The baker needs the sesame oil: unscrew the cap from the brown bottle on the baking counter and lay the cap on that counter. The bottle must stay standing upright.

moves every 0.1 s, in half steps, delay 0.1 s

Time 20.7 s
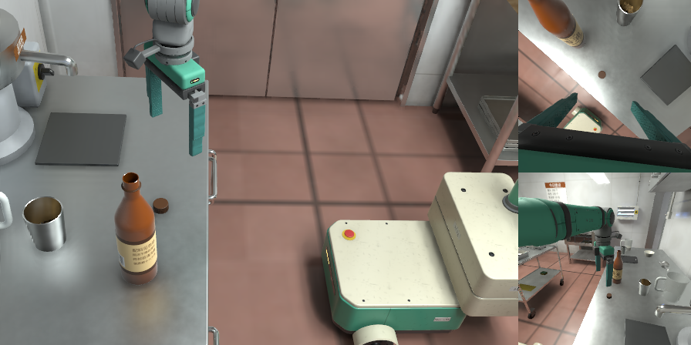C543 R476683470500600500437500578128e504612563

hold
hold
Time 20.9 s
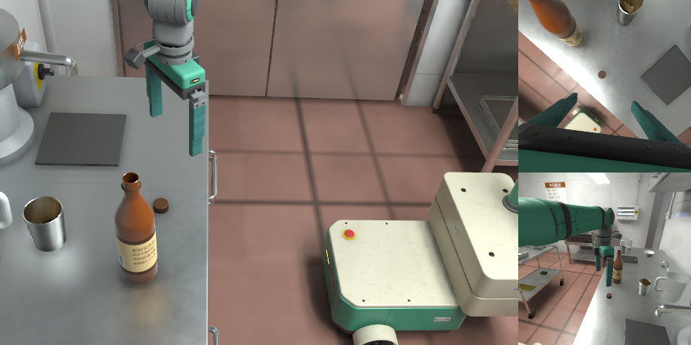C543 R476683470500600500437500578128e504612563

done
